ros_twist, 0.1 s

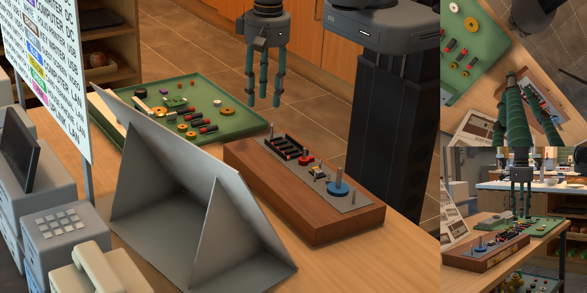R 465 126 948, 1 1 -100, -100 2 -1, 50. Camera 1228 1229 1567, -44 -75 -49, -86 50 1

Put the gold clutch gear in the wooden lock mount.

twist: {linear: {x: -0.017, y: -0.233, z: 0.000}, angular: {x: 0.00, y: 0.00, z: 0.00}}
gripper: {position: 0.050}
